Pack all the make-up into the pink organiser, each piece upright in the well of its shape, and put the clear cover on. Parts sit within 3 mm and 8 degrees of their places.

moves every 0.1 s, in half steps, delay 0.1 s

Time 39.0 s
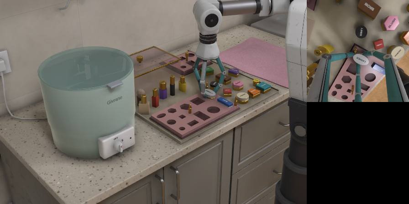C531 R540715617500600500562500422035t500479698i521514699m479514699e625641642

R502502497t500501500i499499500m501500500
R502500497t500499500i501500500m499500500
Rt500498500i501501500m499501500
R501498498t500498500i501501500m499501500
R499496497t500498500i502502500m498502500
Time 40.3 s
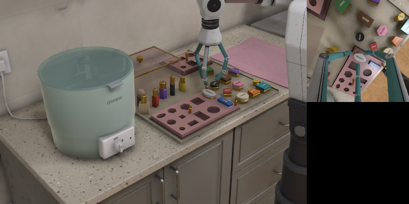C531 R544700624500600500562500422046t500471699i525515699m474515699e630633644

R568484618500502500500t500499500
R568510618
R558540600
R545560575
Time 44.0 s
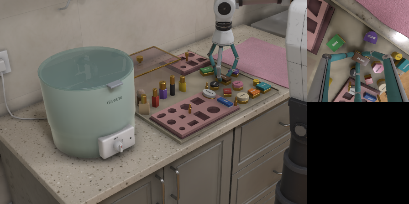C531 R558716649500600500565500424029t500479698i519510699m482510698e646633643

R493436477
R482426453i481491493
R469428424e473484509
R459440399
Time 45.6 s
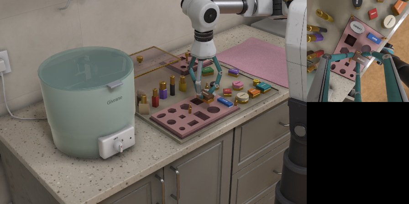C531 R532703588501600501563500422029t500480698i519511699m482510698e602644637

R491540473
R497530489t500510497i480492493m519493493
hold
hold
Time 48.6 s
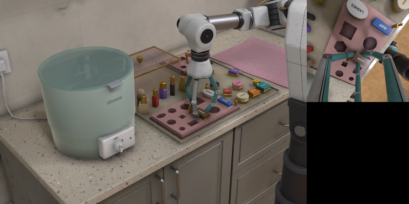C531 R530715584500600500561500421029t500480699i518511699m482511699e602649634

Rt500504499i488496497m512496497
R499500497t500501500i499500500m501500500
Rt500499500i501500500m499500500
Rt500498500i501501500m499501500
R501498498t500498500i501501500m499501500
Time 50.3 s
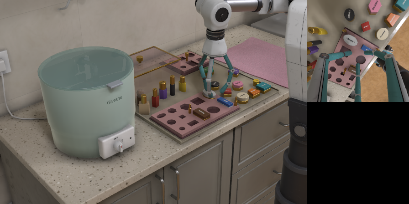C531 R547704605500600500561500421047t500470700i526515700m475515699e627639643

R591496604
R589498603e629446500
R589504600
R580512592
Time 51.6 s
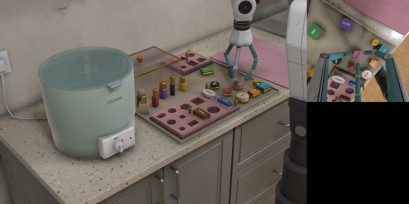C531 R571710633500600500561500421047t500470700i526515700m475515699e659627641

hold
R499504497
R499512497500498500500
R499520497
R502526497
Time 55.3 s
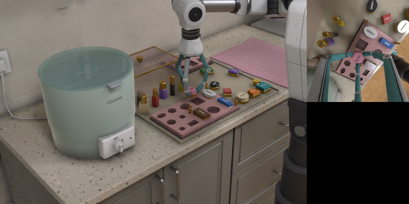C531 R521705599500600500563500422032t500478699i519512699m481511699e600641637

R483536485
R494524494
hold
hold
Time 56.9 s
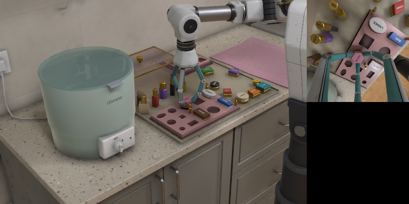C531 R519712597500600500563500422032t500478699i519512699m481511699e599644635

R502512497
R502510497
R502510497
R499508497
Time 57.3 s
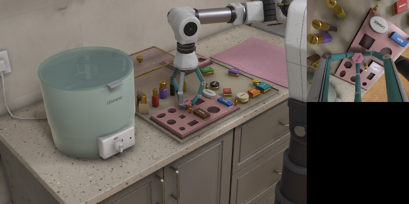C531 R519714597500600500563500422032t500478699i519512699m481511699e600645635

R499506497
hold
hold
Rt500508498i489493496m511493496
Rt500503499i496498499m504498499
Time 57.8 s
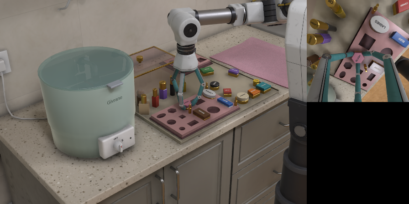C531 R519715597500600500563500422032t500478699i520512699m481511699e600646635

Rt500499500i501500500m499500500
Rt500499500i501501500m499501500
Rt500498500i502501500m498501500
R501496498t500498500i502501500m498501500
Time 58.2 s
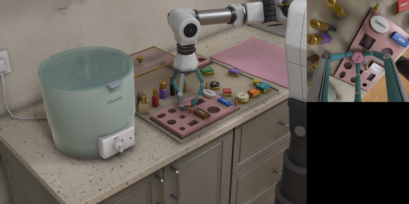C531 R519715597500600500563500422035t500476699i521513699m480512699e600646635

R501490498t500497500i503502500m496502500
R502480497t500498500i504502501
R504460498i502501500m497502500
R508442498501498498500t500497500i503501500m497502500
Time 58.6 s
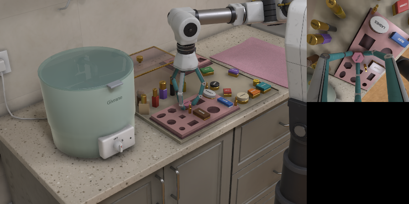C531 R519713597500600500563500422043t500473699i524514699m476514699e600645635

R524432503501492498500t500495500i504502500m496502500
R541432506500484500500
R561444512498474499500t500497500
R574456513498464499500
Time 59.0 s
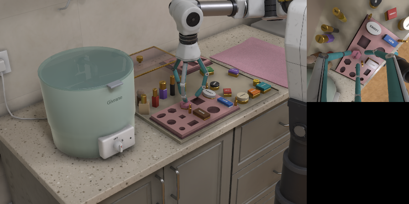C531 R523703598500600500567501426052t500468699i528516699m472516699e603640639

R582468516501458498500
R584476517501456498500
R587486516501454498500
R588492517498454499500
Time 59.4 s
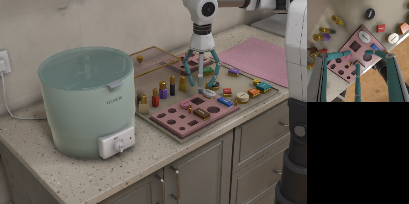C531 R536698601500600500582501442053t500467699i528516699m472516699e616636643

R588496517498454499500
R588498517500454500500
R588502517500454500500
R589508515501454498500
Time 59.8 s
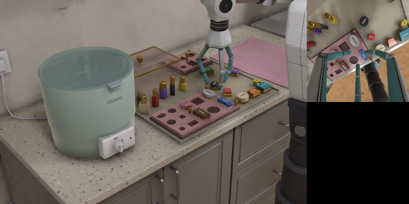C531 R550698604499600500594501465053t500467699i528516699m472516699e631633645

R587514516501456498500
R582522516501458498500
R576534514500466500500
R565546512498474499500
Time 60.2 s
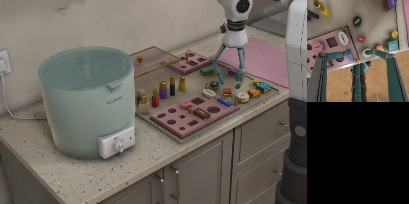C531 R564701608500600501599500489053t500467699i528516699m472516699e646629644

R545550507498484499500
R526546504500490500500
R510530499
R504516498
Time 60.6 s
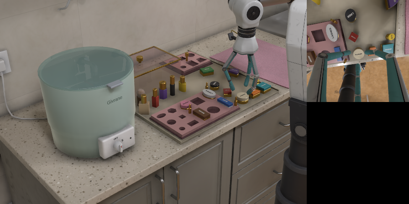C531 R571709609500600500600500499053t500467699i528516699m472516699e653629642

hold
hold
hold
hold
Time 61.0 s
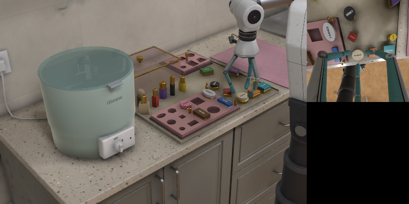C531 R572710609500600500600500499053t500467699i528516699m472516699e653630642

R500504496
R499512497
R499520497
R499526497
R500524496
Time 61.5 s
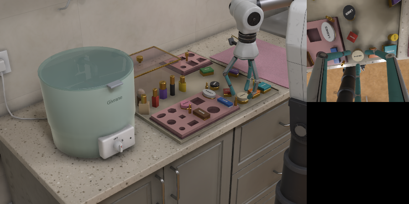C531 R572713609500600500600500499053t500467699i528516699m472516699e653631642

R500520496
R499512497
hold
hold
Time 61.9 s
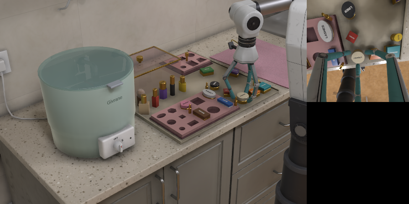C531 R571716609500600500600500499053t500467699i528516699m472516699e653632642

Rt500502500i498499500m502499500
Rt500508500i493496500m507496500
Rt500501500i498499500m502499500
Rt500506499i492495498m508495498
Rt500503500i497498500m503498500
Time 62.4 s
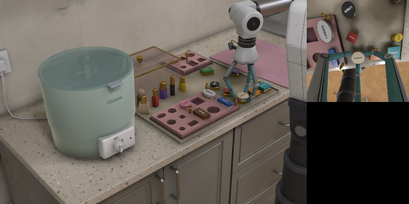C531 R571716609500600500600500499044t500471699i524514699m476514699e653632642

Ri501500501m499501501
Rt500502500i495498499m504498499
Rt500508498i487493496m513493496
Rt500513496i480489493m520488493
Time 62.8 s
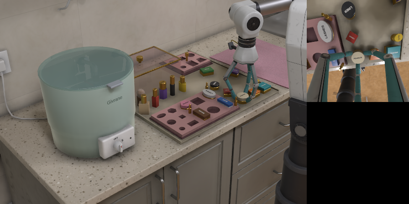C531 R571716609500600500600500499040t500473699i523513699m477513699e653632642

Rt500513496m519489494
hold
hold
R499484497
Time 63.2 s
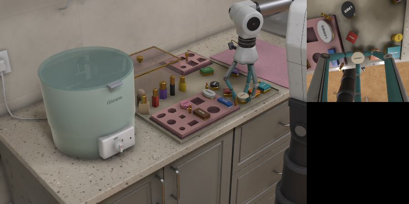C531 R572716609500600500600500499038t500475698i522513699m478513699e653632642

R499466497
R493436493e497474508
R483416485
R460404470501502498500
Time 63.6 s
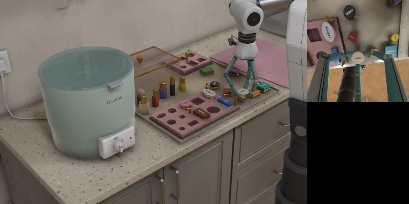C531 R571708609499600500600501499038t500475698i522513699m478513699e652629643

R436408455
R411432438
R394462427
R389498424500502500500
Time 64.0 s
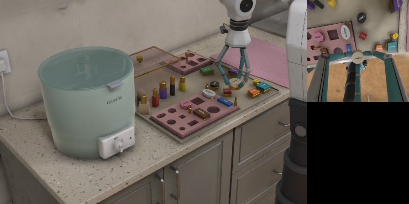C531 R558697601500600500600500498038t500475698i522513699m478513699e634631645

R396526428
R422548444
R451560462
R475556480
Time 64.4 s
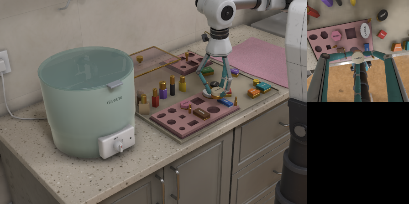C531 R544703591501600500600499498038t500475698i522513699m478513699e616638642

R490546489
R499528494i481491494m519490494
hold
hold
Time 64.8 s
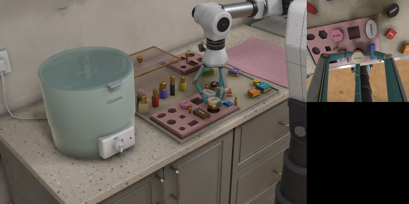C531 R543709590500600500600500497038t500475698i522513699m478513699e615641641

hold
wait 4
R499500497
R499504497
R499508497500502500500e506496501
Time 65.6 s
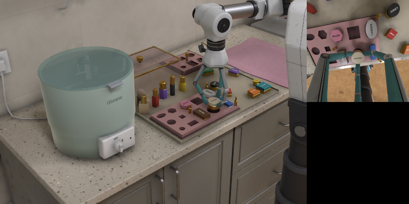C531 R543709591500600500600500497038t500475698i522513699m478513699e615641641

R499512497
R499512497
R499512497
R499512497
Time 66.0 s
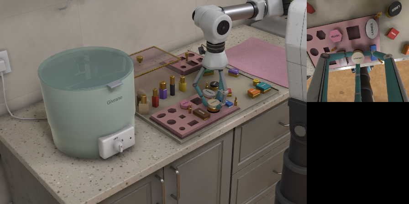C531 R543712591500600500600500497038t500475698i522513699m478513699e616641641

R499512497
R499512497
R499510497
R499508497
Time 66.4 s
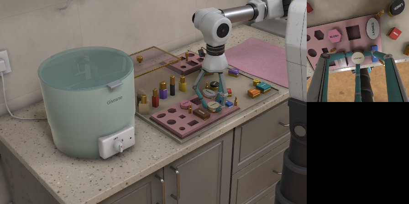C531 R543714591500600500600500497038t500475698i522513699m478513699e616642640

hold
hold
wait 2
R502500497t500505498i490495497m510495497
Rt500499500i500500501m500500501
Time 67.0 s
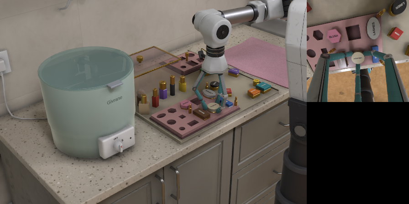C531 R543715591500600500600500497039t500474698i522513699m478513699e616643640

Ri501500500m499500500
R499498497t500499500i501501500m499501500
R499496497t500499500i501501500m498501500
R499494497t500498500i502502500m498501500
R499488497
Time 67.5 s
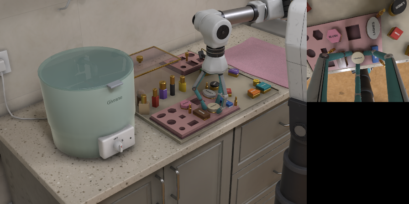C531 R543715591500600500600500497044t500472698i524514699m475514699e616642640

R501480498i502501500m498501500
R504462500t500499501
R513448506500498500500t500496501i503501500m497502500
R537440523500496500500t500495501i504502500m496502500
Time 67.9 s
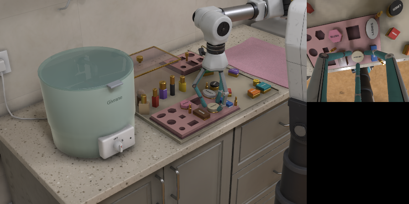C531 R543710591500600500600500497049t500469699i527515699m473515699e616640641

R563444542500494500500
R590454560500492500500t500498500m498501500
R606468573500490500500
R612482577501490498500
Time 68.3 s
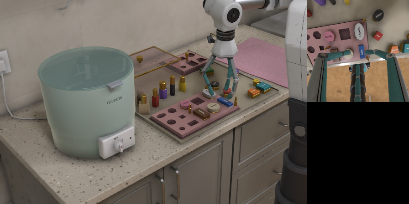C531 R555702600499600500600501501056t500465700i530517699m470517699e632633644

R614490578501488498500
R616494579501488498500
R617498577500488500500
R614504578500488500500
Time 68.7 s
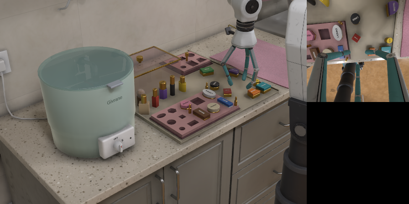C531 R574702613500600500600500507056t500465700i530517699m470517699e657624642

R611512576500488500500
R598526566501490498500
R581536555501492498500
R555540537
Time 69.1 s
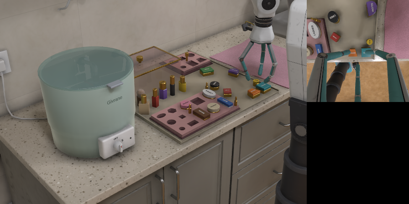C531 R590705624500600500599500513056t500465699i530517699m470517699e677615635

R531538519
R512526507
hold
R501504498
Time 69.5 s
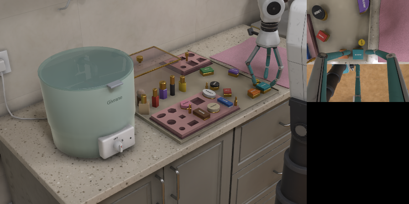C531 R594711627500600500599500514056t500465699i530517699m470517699e679614634

hold
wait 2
R499504497
R501512498
R501520498500498500500
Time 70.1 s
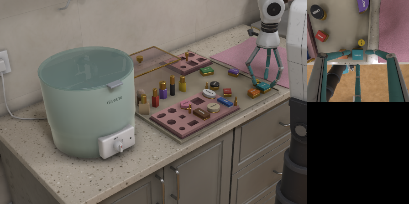C531 R595711627500600500599500514056t500465699i530517699m470517699e679614634

R499524497
R499524497
R500520496
R500512496
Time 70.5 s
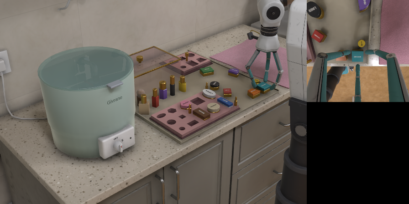C531 R595715627500600500599500515056t500465699i530517699m470517699e678616634

hold
hold
Rt500503500i498499500m502499500
Rt500508500i493496500m507496500
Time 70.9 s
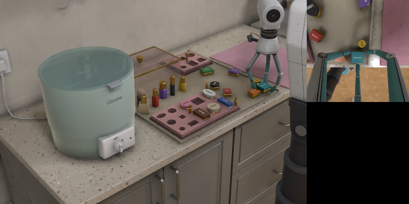C531 R595716627500600500599500515056t500466700i529517699m470517699e678616634

Rt500512500i490494500m510494500
Rt500506500i495497500m505497500
Rt500503498i495496498m503499498
Rt500508497i488491496m509495497
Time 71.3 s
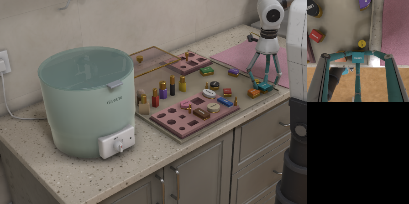C531 R595716627500600500599500515042t500472700i525515700m478513699e678616634

Rt500514495i482488493m515491494
R499498497i483488494m514492496
Rm512493496
Rt500512497i484487494
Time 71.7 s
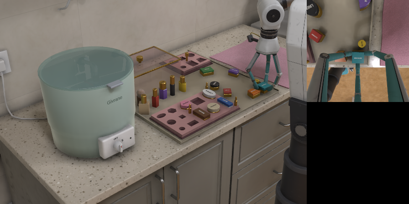C531 R595717627500600500599500515039t500473698i523515699m480511698e678616634

hold
Rm513494496
hold
R499488497
R499474497i484486494
R490450494
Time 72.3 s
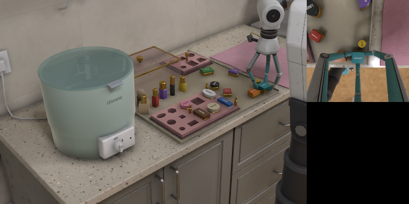C531 R595716627500600500599500515039t500473698i523515699m480512698e679616634

R474428489
R445416478
R414420468e431522535
R387434458
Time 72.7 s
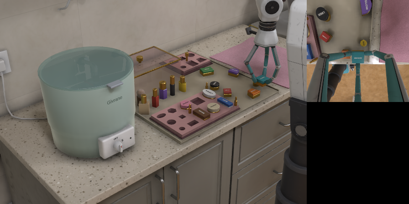C531 R590705625500600500599500515039t500473698i523515699m480512698e674617637

R369454454
R361470451i484485494m512494497
R357482449500498500500
R358492447
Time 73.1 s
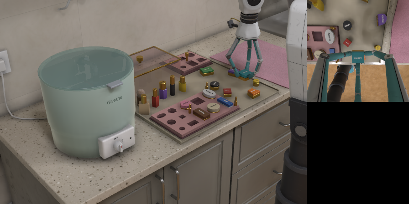C531 R569698619500600500599500515039t500473698i524514699m480512698e650625644

R358500447
R360508448e352534500
R362518449e357526491
R381532457e378528483
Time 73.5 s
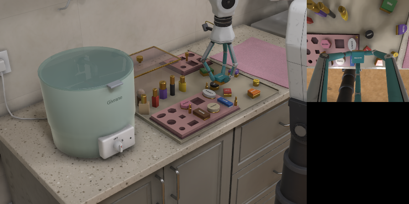C531 R546699611501600499599499516039t500473698i524514699m481512698e624632645

R406546465
R439550476
R469546485
R488534493
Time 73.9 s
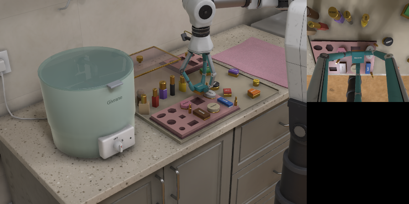C531 R531706606501600500599499516039t500473698i524514699m481512698e611636642

hold
hold
hold
Ri484485493m510493496
